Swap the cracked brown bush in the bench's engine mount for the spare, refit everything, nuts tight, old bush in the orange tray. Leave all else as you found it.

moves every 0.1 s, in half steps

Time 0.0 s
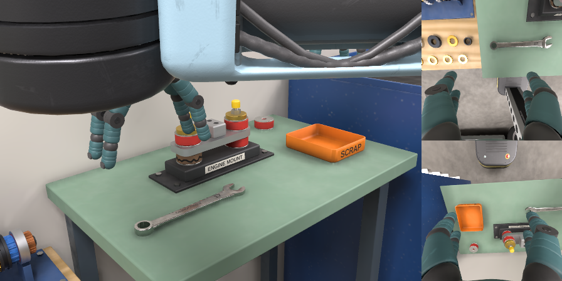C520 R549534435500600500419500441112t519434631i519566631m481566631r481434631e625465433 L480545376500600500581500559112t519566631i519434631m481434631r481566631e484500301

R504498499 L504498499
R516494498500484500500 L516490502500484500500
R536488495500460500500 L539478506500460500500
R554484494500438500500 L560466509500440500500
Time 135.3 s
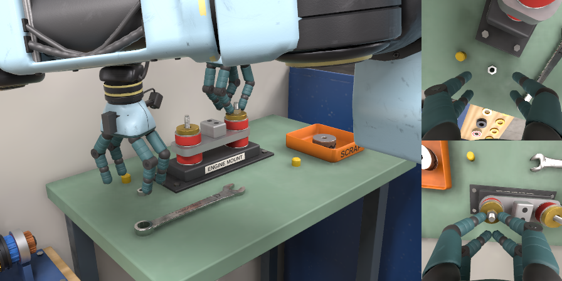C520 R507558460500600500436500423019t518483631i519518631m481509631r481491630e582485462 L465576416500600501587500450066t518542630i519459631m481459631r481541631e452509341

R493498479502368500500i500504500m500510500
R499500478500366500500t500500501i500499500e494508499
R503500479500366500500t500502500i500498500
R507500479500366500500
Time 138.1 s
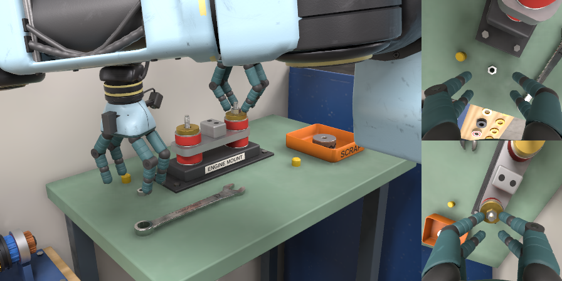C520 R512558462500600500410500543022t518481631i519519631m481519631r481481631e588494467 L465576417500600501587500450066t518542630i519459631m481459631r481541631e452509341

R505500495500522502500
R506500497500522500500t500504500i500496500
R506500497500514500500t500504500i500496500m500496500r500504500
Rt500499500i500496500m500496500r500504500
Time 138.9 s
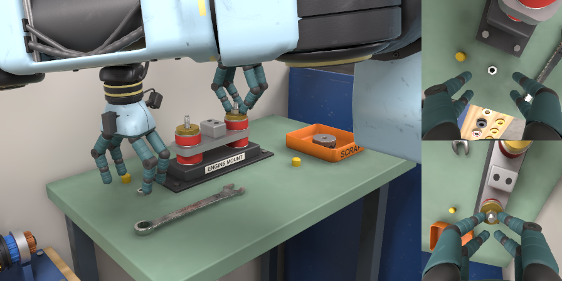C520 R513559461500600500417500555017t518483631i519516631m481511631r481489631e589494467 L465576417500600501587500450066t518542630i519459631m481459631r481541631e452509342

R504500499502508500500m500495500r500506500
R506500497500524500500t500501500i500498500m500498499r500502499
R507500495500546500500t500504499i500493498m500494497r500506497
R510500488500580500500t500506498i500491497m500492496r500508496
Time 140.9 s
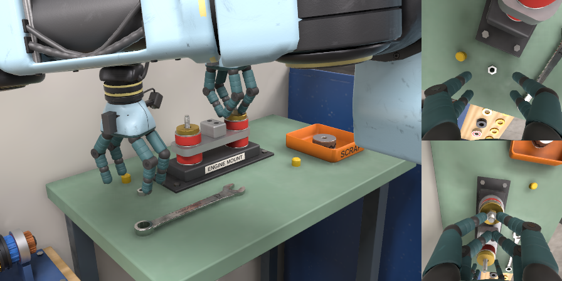C520 R507559454500600500565500424013t518485630i519514631m481506630r481494630e581488463 L465576417500600501587500450066t518542630i519459631m481459631r481541631e452509342

R493500519500636500500
R497500521500636500500
R501500520500636500500e497486494
R507500519500636502500
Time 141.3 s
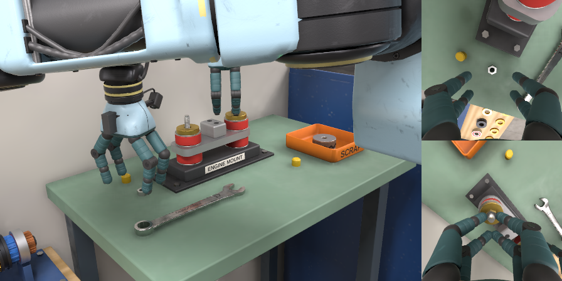C520 R506559458500600500486500401013t518485630i519514630m481506630r481494630e580487462 L465576416500600501587500450066t518542630i519459631m481459631r481541631e452509342

R511500519500636502500
R516500516500636500500
R518500514500628500500
R513500508500588500500
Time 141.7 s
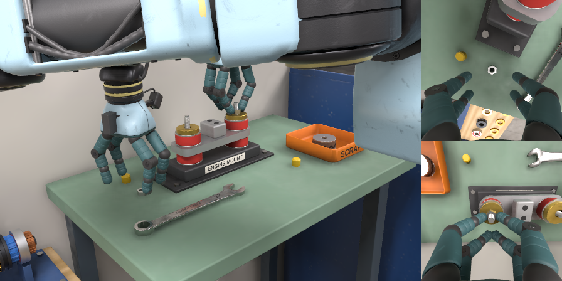C520 R508559461500600500417500445013t518485630i519514630m481506630r481494630e582484462 L465576417500600501587500450066t518542630i519459631m481459631r481541631e452509341

R508500503500544500500
hold
hold
hold
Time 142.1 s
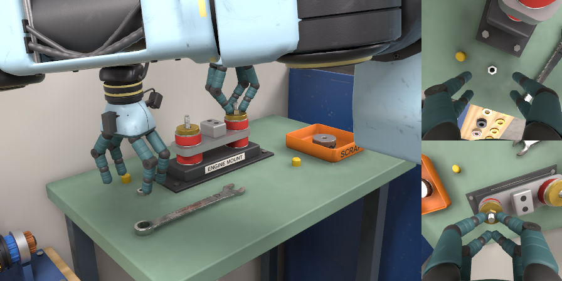C520 R508559461500600500408500462013t518485630i519514630m481506630r481494630e583483462 L465576417500600501587500450066t518542630i519459631m481459631r481541631e452509341

R502498500t500503499i500495498m500495498r500505498 L502516500498506502500
R502496498502490500500t500501500i500498500m500498500r500502500 L502530500498512502500
R495496495502452500500t500499500i500501500m500501500r500499500 L502538500500510500500
R491498491500410500500t500497500i500503500m500503500r500497500 L500534498
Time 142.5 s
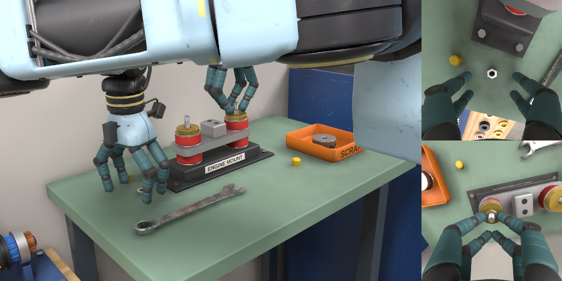C520 R508559461500600500415500447015t518484631i519515631m481507631r481493631e582483462 L464581417500600500584500446066t518542630i519459631m481459631r481541631e452510343

R488498486500382500500t500495500i500504500m500505500r500496500 L502522498
R491500481500372500500 L502510498
R493498479500368500500t501500500i500502500m500505500r500495500
R497500478500368500500t500501500m500507500r500492500 Lt500499501r500500501
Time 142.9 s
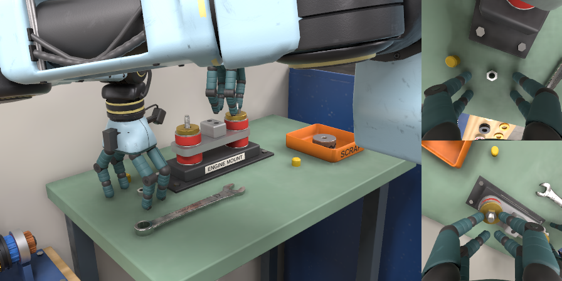C520 R506558458500600500469500405022t518480631i519519631m481512631r481489631e581486462 L464583417500600500584500446066t518542630i519459631m481459631r481541631e453512343

R501500480500368500500m500507500r500492500 Lm500500501
R505500479500368500500e500506502 Li500500501
R511500480500368500500
R514498482500368500500
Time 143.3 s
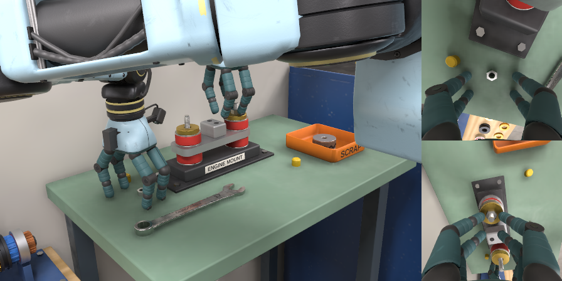C520 R507559454500600500558500418021t518481631i519519631m481518631r481482631e581488463 L464583417500600500584500446066t518541631i519459631m481459631r481541631e453511343

R518500485500370500500
R519500489500370500500
R521500493500370500500
R522498497500368500500 Li500500499
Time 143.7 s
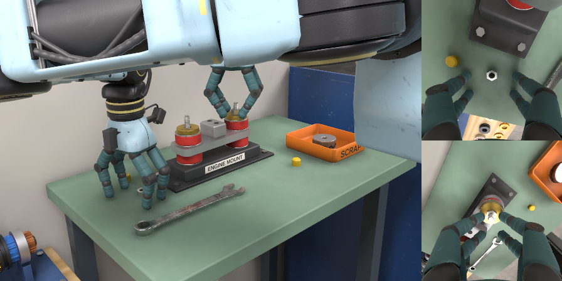C520 R509559453500600500597500476021t518481631i519519631m481518631r481481631e584490465 L464583417500600500584500446066t518541631i519459631m481459631r481541631e453511343

R522498501500368500500 Lm500501499
R521500505500368500500e517504508
R520500509500368500500 Lt501499500
R518500512500370500500
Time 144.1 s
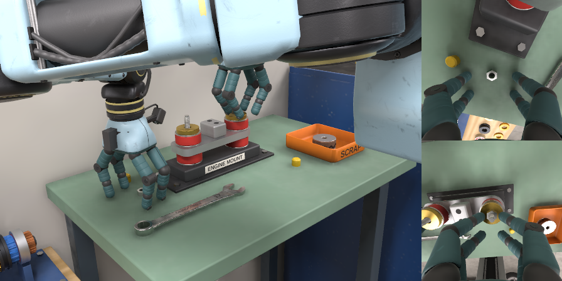C520 R513558454500600500577500564021t518481631i519519631m481518631r481481631e587491466 L464583417500600500584500445066t519541631i519459631m481460631r481541631e453511343

R516500514500370500500 L502504500500500502500
R512500516500368500500 Lm500499501
R507498521500368500500
R503498522500368500500
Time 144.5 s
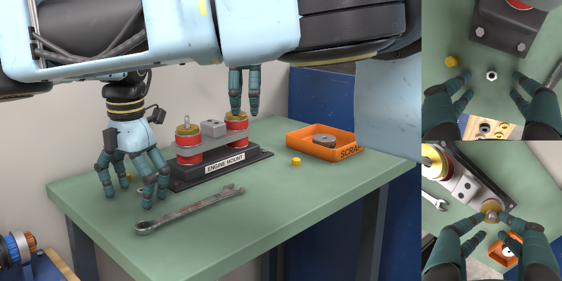C520 R515558457500600500506500600021t518481631i519519631m481519631r481481631e590493467 L464583417500600500584500445066t519541631i519459631m481459631r481541631e453511343

R499500520500368500500e500502500 Lt500500499
R495500519500368500500e494506499
R490500518502368500500e490508497 Lm500499500
R488500514502376500500e485508496
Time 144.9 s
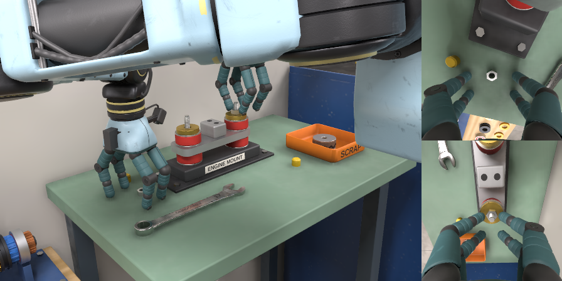C520 R514559460500600500431500572021t518481631i519519631m481519631r481481631e590494468 L464583417500600500584500445066t519541630i519459631m481460631r481541631e453511343

R491500507500414500500 Lt500500501
R496498503500458500500 Lr500500499
R500498500
Lm500498500
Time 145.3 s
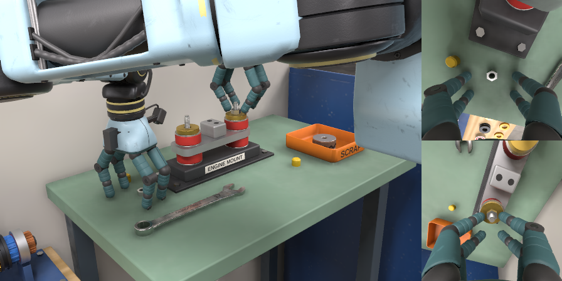C520 R513558461500600500413500550021t518481631i519519631m481519631r481481631e589494467 L464583417500600500584500445066t519541631i519459631m481460631r481541630e453511343

hold
R502500500500500500500t500504500i500496500m500496500r500504500 Lt500495500i500506501m500504500r500494501
R500500500500496500500 Lm500505500
R500500500500492500500i500496500r500504500 L502504498500498500500
R500500500t500504500i500496500m500496500r500504500 L502504498500496500500t500495500i500505500m500505500r500495500
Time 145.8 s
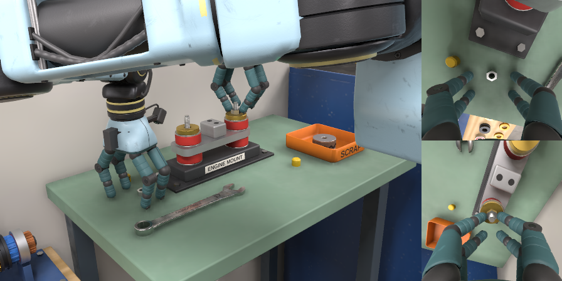C520 R513559461500600500412500548015t518485631i519516631m481515631r481485631e589494467 L465583417500600500584500446059t519537631i519462631m481462631r481538631e453511343

Rt500502500i500501500m500496500r500504500 Lt500495500m500505500
R502502500500502500500t500499500r500504500 L502504498500496500500t500495500i500505500m500505500r500495500
Rm500496500r500504500 L502504498500496500500t500495500i500505500m500505500r500495500
R502502500500504500500m500496500r500504500 L502504498500496500500t500495500i500505500m500505500r500495500
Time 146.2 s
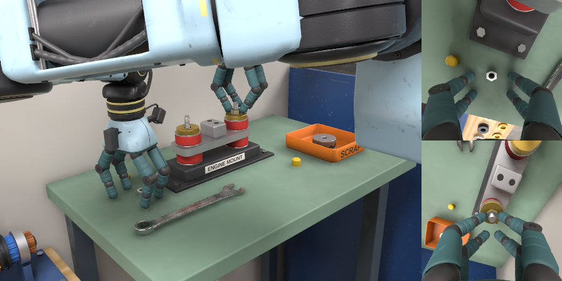C520 R513559461500600500412500548016t518484631i519517631m481511631r481489631e589495467 L465583417500600500585500447051t519533631i519465631m481466631r481535631e453511343

R502502500500504500500m500496500r500504500 L502504498500496500500t500495500i500505500m500505500r500495500
R502502498500504500500m500496500r500504500 L502504498500496500500t500495500i500505500m500505500r500501500
R502502498500508500500m500496500r500504500 L502504498500496500500t500495500i500505500m500505500r500501500
R504502497500524500500m500498500r500502500 L502504498500496500500t500495500i500505500m500505500
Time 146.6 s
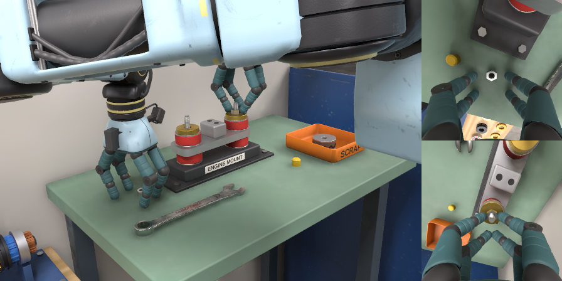C520 R513559461500600500414500550016t518484631i519517631m481507631r481493631e589495467 L465583416500600500586500449043t519528631i519469631m481470631r481533631e453511342

R507502495500546500500t500503499i500495499m500496498r500504498 L502504498500496500500t500495500i500505500m500505500
R511502490500580500500t501505498i500491497m500493496r500507496 L502504498500496500500t500495500i500505500m500505500
R512502484500610500500 L502504498500496500500t500495500i500505500m500505500
R511500480500628500500i500493498 L502504498500496500500t500495500i500505500m500505500
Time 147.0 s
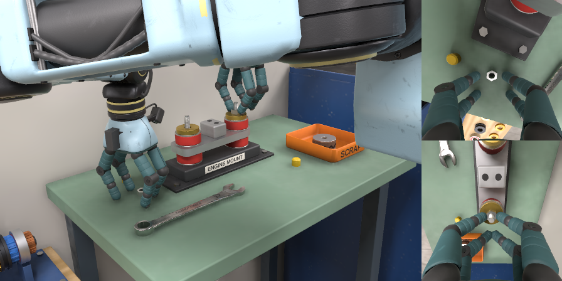C520 R514559460500600500443500582013t519485630i519515630m481506630r481494630e590494468 L465583416500600500587500451033t519523631i519474631m481473631r481533631e452512342

R509500478500634500500t500504499e498488498 L502504498500496500500t500495500i500505500m500505500
R503500477500636498500 L502504498500496500500t500495500i500505500m500505500
R499500478500636498500 L502504498500496500500t500495500i500505500m500505500
R495500479500636500500 L502504498498496500500t500495500i500505500m500505500
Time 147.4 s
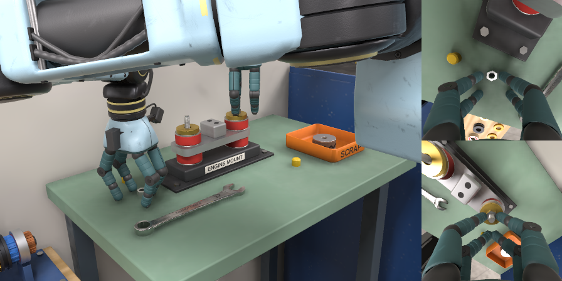C520 R515559456500600500523500597013t518485630i519515630m481506630r481494630e590492467 L465583416500600501588501453023t519518631i519479631m481477631r481533631e452511342

R491502479500634500500 L502504498498496500500t500495500i500505500m500505500
R488502484500634500500 L502504498500496500500t500495500i500505500m500505500
R484500486500636500500e480490491 L502504498500496500500t500495500i500505500m500505500
R480500491500636500500e478488489 L502504498500496500500t500497500i500503500m500505500
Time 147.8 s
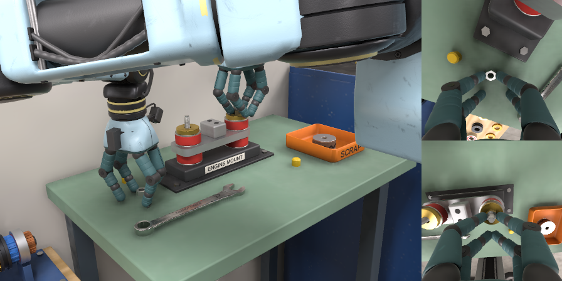C520 R513559453500600500588500548013t518485630i519515630m481506630r481494630e587491466 L465583416500600501589501455015t519513631i519483632m481482631r481534631e452511342

R479500495500636500500 Lt500501500i500501500m500505500
R480502499500634500500 L502506498498496500500m500505500
R480502503500636502500 L502506498498496500500t500501500m500505500
R483502509500636502500 L502506498498496500500m500505500
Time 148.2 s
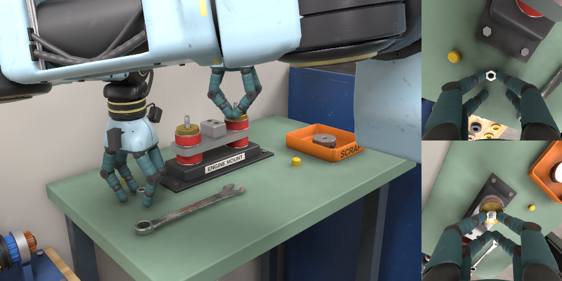C520 R509559453500600500594500466013t518485630i519515630m481506630r481494630e583490464 L465583416499600500590501457015t519514631i519483631m481488631r481534631e453512342

R484502512500636502500 L502504498500496500500m500505500
R486502516500634500500e484492490 L502506498500496500500m500505500
R490502518500634500500 L502504498500496500500m500505500
R497502521500636500500 L504502497t500498499i500504499m500502499r500497500
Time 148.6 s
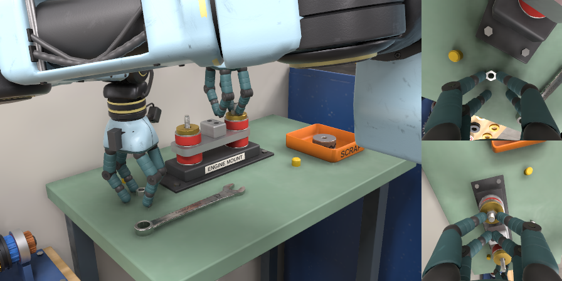C520 R506559455501600500537500407013t518485630i519514630m481506630r481494630e580488463 L465583416499600501591501459015t519514631i519483631m481493631r481534631e452512342

R501502520500628502500 L504498497m500500499
R502500514500588502500 L502492498i500505499r500496500
R503502508500544502500 L502484498m500501500
R502502502 L502474500
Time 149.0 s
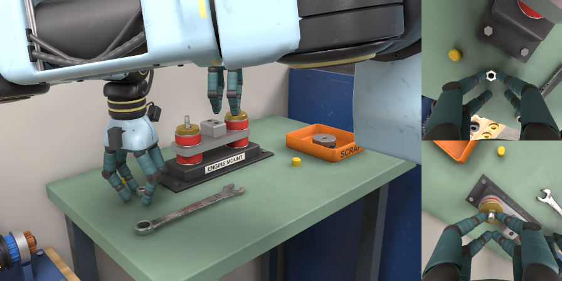C520 R505559458500600500478500402013t518485630i519515630m481506630r481494630e580487462 L465582416499600501591501459014t519514631i519484631m481493630r481530631e452511342

L502468500
L502464500
L502464500
L502474500
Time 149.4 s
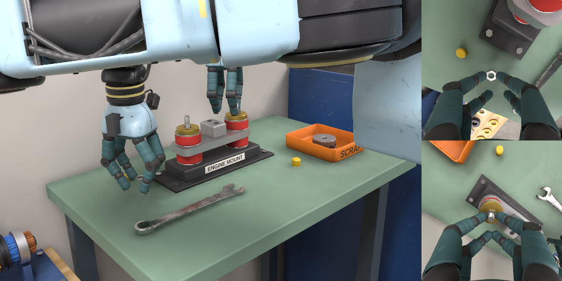C520 R505559458500600500477500403014t518485630i519515630m481506630r481494630e580487462 L465576416499600501591501459014t519514631i519484632m481495630r481530631e452509341

hold
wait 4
L504500499
hold
L504500501
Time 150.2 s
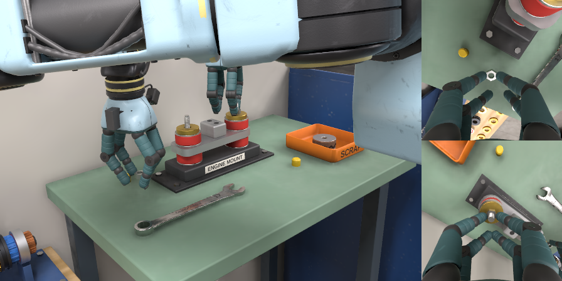C520 R505559458500600500477500403014t518485630i519515630m481506630r481494630e580487462 L465574416499600501591501459014t519514631i519484632m481495630r481530631e452509341

hold
hold
hold
Rt500503499i501495498m500495498r500505498 L504470501500490500500
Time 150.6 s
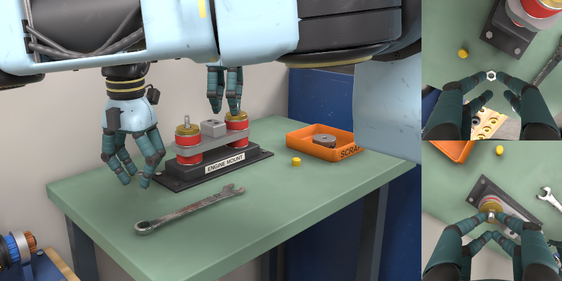C520 R505559458500600500477500403014t518485630i519515630m481506630r481494630e580487462 L465574416500600500592501460014t519514631i519484632m481495630r481530631e452509342

R504500499t500501500i500498500m500498500r500502500 L507438503500476500500
R504478499t500499500i500501500m500501500r500499500 L509408509500452500500
R506454499500496500500t500497500i500503500m500503500r500497500 L514396514500430500500
R524438499500482500500t500495500i500505500m500505500r500495500 L517408518500416500500
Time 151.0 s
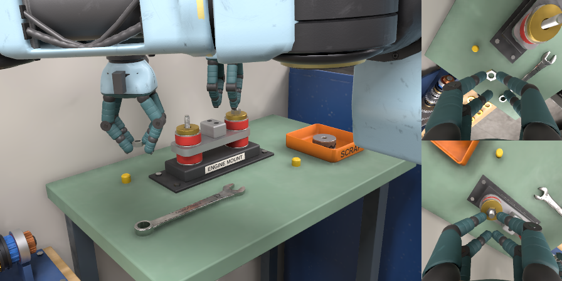C520 R506554458500600500478500402017t518483630i519516631m481508630r481492630e581486462 L467559418499600501600501491014t519514631i519484632m481495630r481530631e452504342

R550440499500462500500t500491500i500509500m500516500r500484500 L519432517500408498500
R577460499500442500500r500484500 L517456518500406498500
R595484500500428500500m500513500r500487500 L517470520500404500500e508480529
R601500499500422498500 L517480520500404500500e508482527
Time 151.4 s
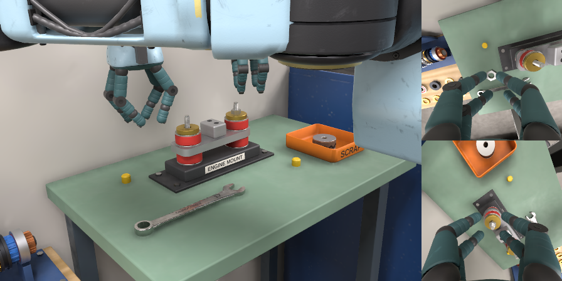C520 R519548458499600501514501401032t518475631i519524631m481523631r481477631e593482466 L469551422500600500588500548014t519514631i519484632m481495630r481530631e453500346

R599506500500424498500 L517484520500404500500e508490525
R587506499500432498500 L517488518500406500500
R575504499500440498500 L517490518500406500500
R562504497500450498500 L515494518500406500500
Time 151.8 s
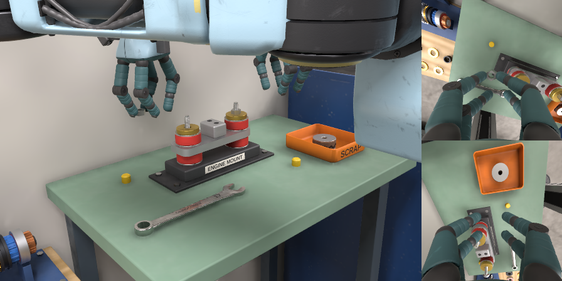C520 R534549458499600501553501415033t518475630i519524631m481525631r481475631e608483469 L472548426500600500546500589014t519514631i519484632m481495630r481530631e454499351

R550502497500462498500 L515494518500404500500
R530502498498476498500 L515496518500404500500
R514500498 L517496518502404500500
L514498516502406500500
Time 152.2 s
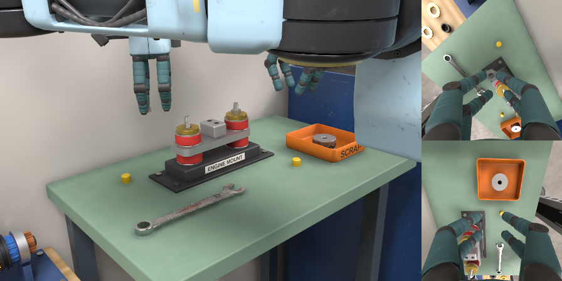C520 R539549458500600500564500423033t518475630i519524631m481525631r481475631e615485469 L475548429500600500487500599014t519514631i519484632m481495630r481530631e456498355

L514498516500406500500
L514498516500406500500
L517498518500404500500
L517498518500404500500e511494521
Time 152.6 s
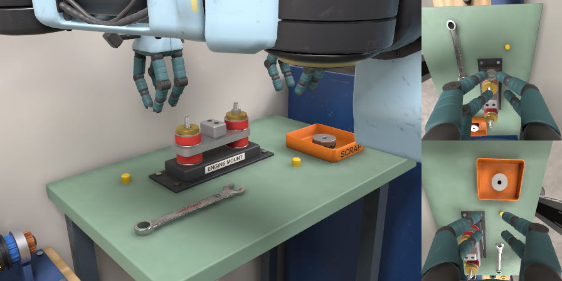C520 R539549458500600500564500423033t518475630i519524631m481525631r481475631e614485469 L477548433500600500434500575014t519514631i519484632m481495630r481530631e457498358

L517496518500404500500e514488524
Re498494498 L515496518502406500500e513492522
L515496518502406500500
L515496518502404500500
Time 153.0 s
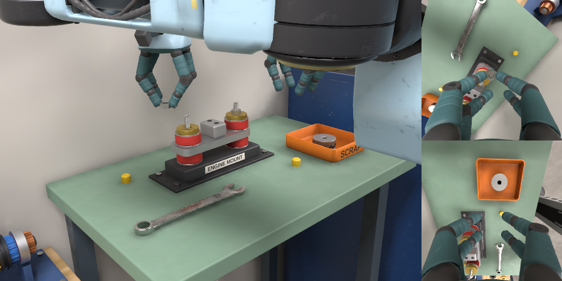C520 R539549458500600500564500423033t518475630i519524631m481525631r481475631e614484469 L480547436500600500403500525014t519514631i519484632m481495630r481530631e459497362

L514498516500404500500
L515498518500404500500
L515498518500406500500
L517496518500406500500
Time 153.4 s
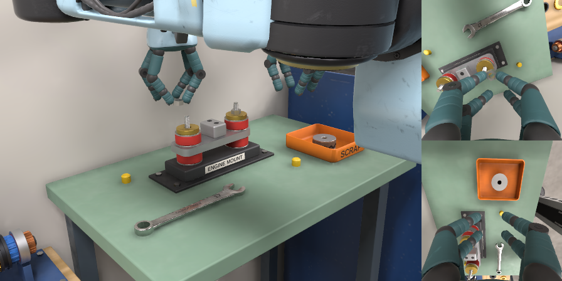C520 R539549458500600500564500423033t518475630i519524631m481525631r481475631e614484469 L483547440500600500406500466014t519514631i519484632m481495630r481530631e462496366

L514496516502410500500
L509496509502438500500
L505498503502470500500
hold
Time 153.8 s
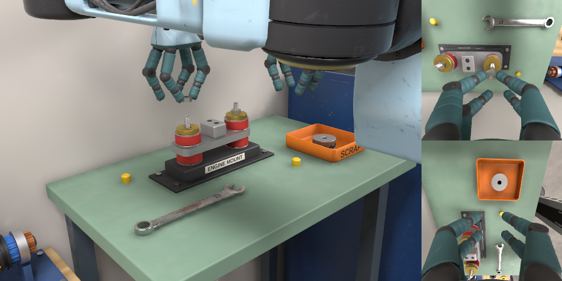C520 R539549458500600500564500423033t518475630i519524631m481525631r481475631e614484469 L484547442500600500423500436014t519514631i519484632m481495630r481530631e463496368

L502500498500498500500
hold
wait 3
L499498496
L499498494
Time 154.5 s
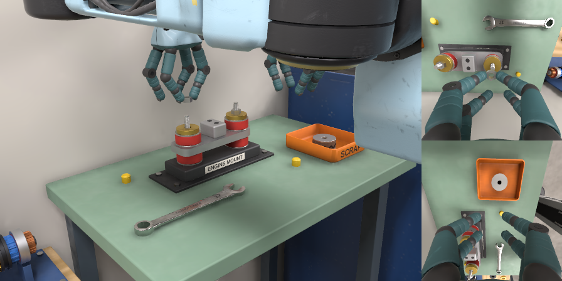C520 R539549458500600500564500423033t518475630i519524631m481525631r481475631e614484469 L484547442500600500423500436014t519514631i519484632m481495630r481530631e464496368

R499498496
L499498496
hold
hold
hold
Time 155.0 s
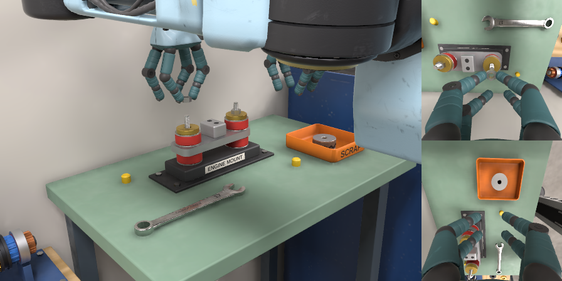C520 R539549458500600500564500423033t518475630i519524631m481525631r481475631e614484469 L484547442500600500423500436014t519514631i519484632m481495630r481530631e463496368

L500510498
L500520498
L500526498
L499528496
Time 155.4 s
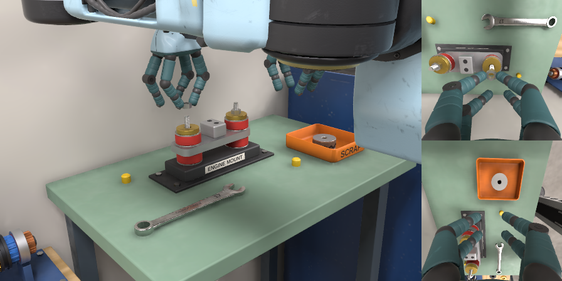C520 R539549458500600500564500423033t518475630i519524631m481525631r481475631e614484469 L484550442500600500423500436014t519514631i519484632m481495630r481530631e463497368

L499528496
L499528496
L502524498
L502522498
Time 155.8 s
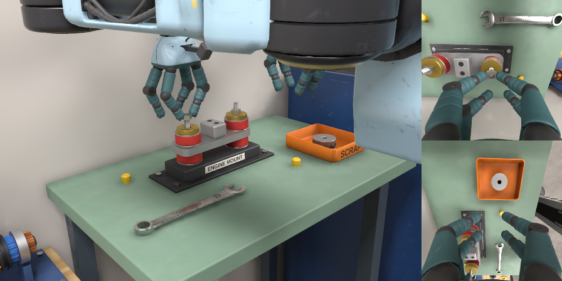C520 R539549458500600500564500423033t518475630i519524631m481525631r481475631e614484469 L484555442500600500423500436014t519514631i519484632m481495630r481530631e463500368

L502518498
L500516498
hold
hold
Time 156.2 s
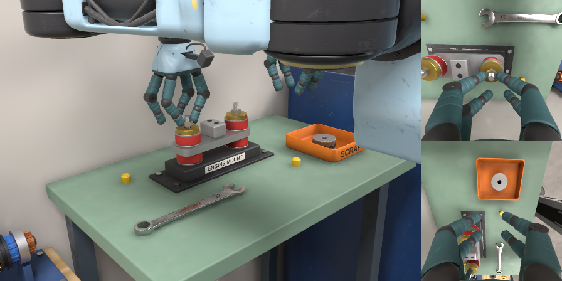C520 R539549458500600500564500423033t518475630i519524631m481525631r481475631e614484469 L484558442500600500423500436014t519514631i519484632m481495630r481530631e463501368

hold
L504500499500522500500t500496499i500506497m500502498r500498499
L508500503500548500500t500494499i500509497m500504498r500495499
L513500504500582500500m500505498r500495499
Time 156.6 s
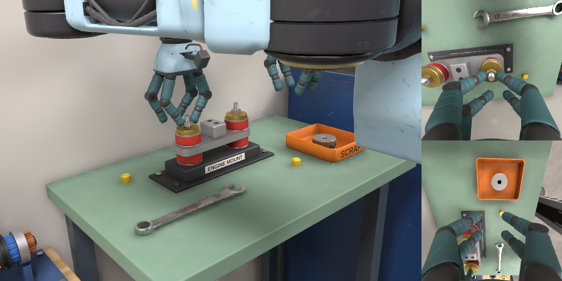C520 R539549458500600500564500423033t518475630i519524631m481525631r481475631e614484469 L485558442500600500413500451013t519514631i519485631m481497629r481527630e463501368

L517500504500608500500t500494498i500509497m500504498r500495499
L520500501500626500500
L522502499500632500500
L521502493500632500500
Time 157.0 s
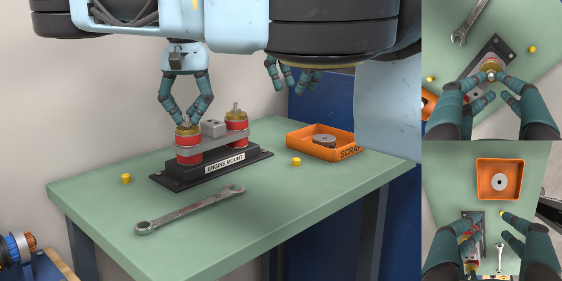C520 R539549458500600500564500423033t518475630i519524631m481525631r481475631e614484469 L488558443500600500403500525012t519513631i519485631m481500628r481524630e464501370

L521500489500632500500
L518500485500632500500
L515500482500632500500
L511500480500632500500
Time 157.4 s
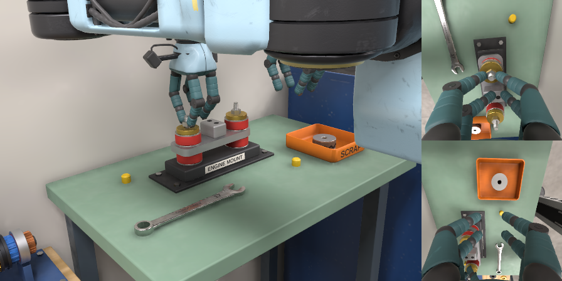C520 R539549458500600500564500423033t518475630i519524631m481525631r481475631e614484469 L491558441500600500453500588012t519513631i519485631m481500627r481524630e464502369

L507500477500632500500
L503500477500632500500e488498486
L499500476500630500500e492494487
R500500498 L495500477500630500500
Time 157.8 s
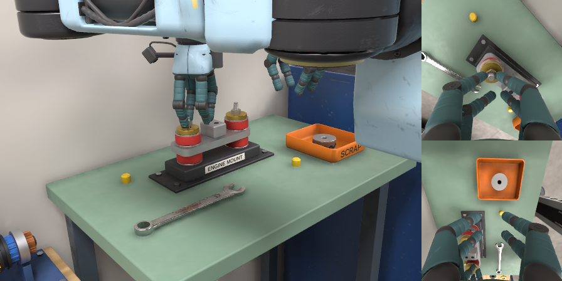C520 R539549458500600500564500423033t518475630i519524631m481525631r481475631e614483469 L491558437499600500533500594012t519513631i519485631m481500627r481524630e462501366

L491500479500632500500
L487500482500632500500
L484500484498632500500
L482500488498632500500
